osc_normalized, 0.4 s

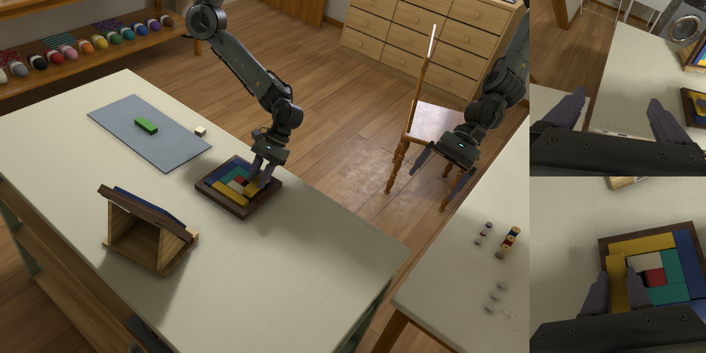R 368 -38 75, 52 -19 -83, -35 -94 0, 28. L 387 403 252, 68 -36 -64, -36 -92 13, 94. Base. Camera 1255 179 939, -72 -16 -68, -30 95 10

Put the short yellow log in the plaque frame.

[0.011, 0.002, -0.063, 0.011, -0.008, 0.003, 1.00, 0.000, 0.000, 0.000, 0.000, 0.000, 0.000, -1.00, 0.000, 0.000, 0.000]
